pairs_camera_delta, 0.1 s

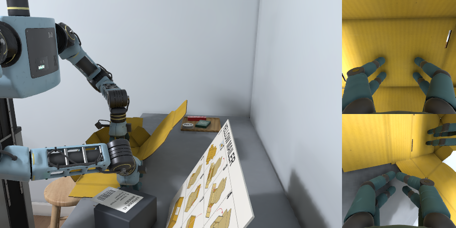R -117 207 955, 6 46 89, 7 -89 45, 0, tips 18 -14 131, 19 2 125, -19 15 131, -19 -15 131. L -201 154 1181, 0 96 28, 10 -28 95, 59, tips 19 39 131, 19 -36 131, -19 -36 131, -19 39 131. Base. Camera 501, 0 -96 -28

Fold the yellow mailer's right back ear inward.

R: position x=-34 y=-8 z=+20 rotation rx=+0.6 ry=+0.0 rz=+0.2 grip=+21 thumb thumb_x=+0 thumb_y=+0 thumb_z=+0 index index_x=+0 index_y=+22 index_z=+8 middle middle_x=+0 middle_y=+0 middle_z=+0 ring ring_x=+0 ring_y=+0 ring_z=+0 | L: position x=-1 y=+6 z=+2 rotation rx=-0.1 ry=+0.1 rz=+0.1 grip=+2 thumb thumb_x=+0 thumb_y=-3 thumb_z=+0 index index_x=+0 index_y=-5 index_z=+1 middle middle_x=+0 middle_y=-3 middle_z=+1 ring ring_x=+0 ring_y=-2 ring_z=+0 | base forward=+0 left=+0 turn_left=+0.0
